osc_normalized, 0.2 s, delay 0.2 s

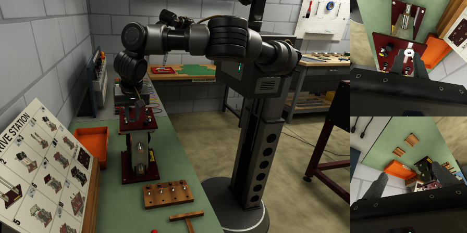R 455 -333 1122, 25 40 -88, -85 53 0, 100. L 633 249 1056, 0 -34 -94, 100 0 0, 21. Camera 667 950 1394, -24 -87 -43, -97 24 4

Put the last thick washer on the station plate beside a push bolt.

[0.000, 0.000, 0.000, 0.000, 0.000, 0.000, -0.81, 0.028, -0.095, -0.068, 0.000, 0.000, 0.000, 0.82]
